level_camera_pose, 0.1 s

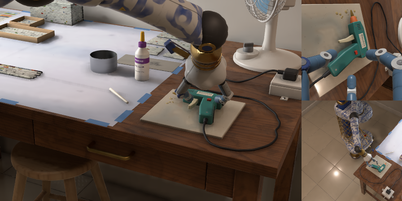R 130 450 1046, 9 75 66, 90 -34 27, 57, tips 0 -37 147, 31 18 146, -31 18 146. Camera 1282, 1 42 91, 100 -2 0
R532613511509575566590466527057t500500500i500500500m500500500

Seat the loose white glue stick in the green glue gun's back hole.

R533613512509574566591467525057
